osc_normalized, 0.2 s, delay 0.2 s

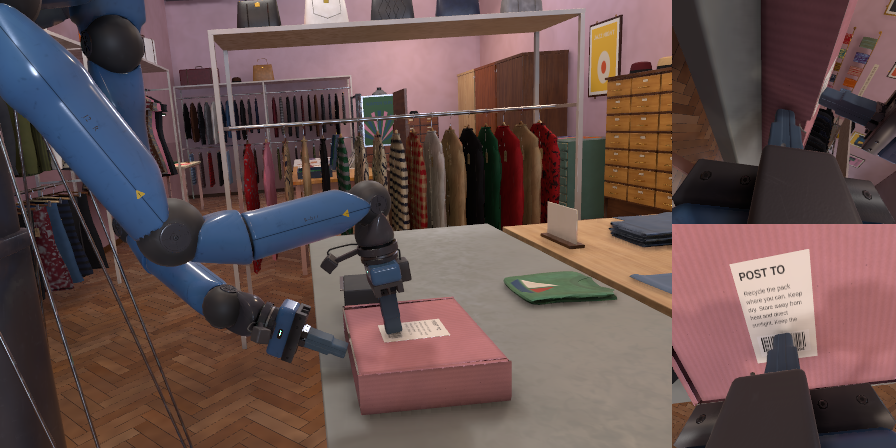R 571 -46 77, 14 0 -99, 1 -100 0, 0. L 476 -39 39, 91 -19 -37, 36 -8 93, 0. Base. Camera 429 -891 430, 6 98 -19, 99 -8 -7

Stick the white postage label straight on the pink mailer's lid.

[0.000, -0.003, 0.012, 0.000, 0.000, 0.000, 1.00, 0.000, 0.000, 0.000, 0.000, 0.000, 0.000, 1.00, 0.000, 0.000, 0.000]
